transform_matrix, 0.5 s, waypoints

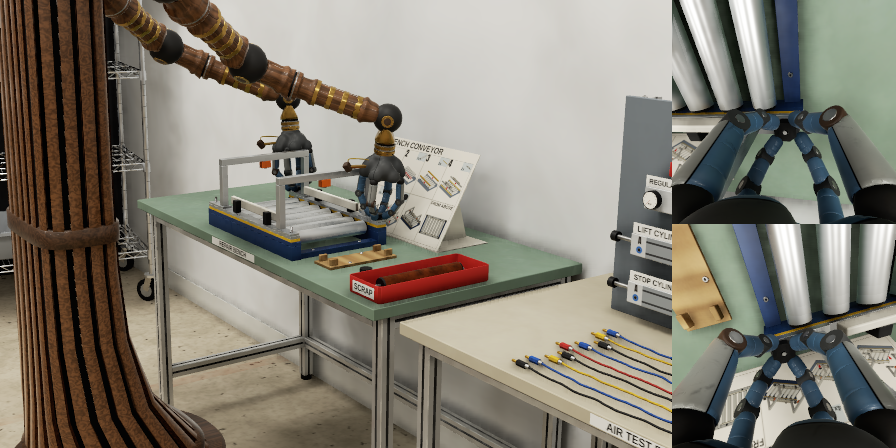R 751 -189 892, 1 15 -99, 85 52 9, 25, tips 0 -23 178, 24 1 178, -1 22 178, -21 2 177. L 748 262 893, 0 -14 -99, -63 77 -11, 26, tips 0 22 179, 18 -3 177, -7 -23 178, -30 5 179. Base. Camera -934 -2466 1568, 54 80 -24, 83 -56 0
right matrix: -0.524 0.852 0.007 0.751 0.842 0.517 0.152 -0.189 0.126 0.086 -0.988 0.892; gripper: 0.025; thumb: 0.000 -0.023 0.178; index: 0.024 0.001 0.178; middle: -0.001 0.022 0.178; ring: -0.021 0.002 0.177
left matrix: -0.773 -0.634 -0.005 0.748 -0.627 0.766 -0.145 0.262 0.096 -0.109 -0.989 0.893; gripper: 0.026; thumb: 0.000 0.022 0.179; index: 0.018 -0.003 0.177; middle: -0.007 -0.023 0.178; ring: -0.030 0.005 0.179
base: 0.000 0.000 0.000

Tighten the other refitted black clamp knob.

right matrix: -0.519 0.855 0.002 0.750 0.846 0.513 0.144 -0.189 0.122 0.076 -0.990 0.892; gripper: 0.010; thumb: 0.001 0.003 0.162; index: -0.013 0.002 0.152; middle: 0.000 -0.006 0.160; ring: 0.008 -0.014 0.158
left matrix: -0.896 -0.444 -0.005 0.751 -0.438 0.886 -0.151 0.264 0.071 -0.133 -0.988 0.892; gripper: 0.009; thumb: 0.000 -0.003 0.163; index: -0.014 0.002 0.153; middle: 0.001 0.012 0.155; ring: 0.007 -0.002 0.156
